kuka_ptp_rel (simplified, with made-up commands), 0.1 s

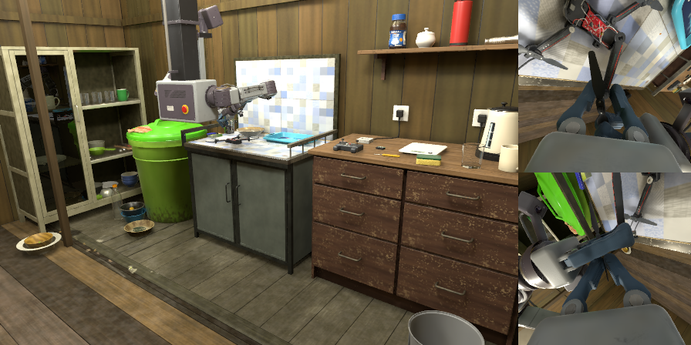R joints 98 30 72 115 19 -5 6, 333 67 862, 0 82 -57, -15 -56 -81, 0. L joints 127 28 37 116 13 -19 13, 357 64 829, -1 -54 -84, 23 -82 53, 14. Torso joints 521. Base. Camera -1394 -1493 1200, 77 57 -28, 59 -81 -3

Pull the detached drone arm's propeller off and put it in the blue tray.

R: PTP_REL {A1 0.29, A2 0.70, A3 0.04, A4 1.40, A5 0.13, A6 0.58, A7 0.31}
L: PTP_REL {A1 -0.35, A2 -0.05, A3 -0.21, A4 -0.91, A5 -0.11, A6 -0.55, A7 -0.45}
L: GRIP(0.0)
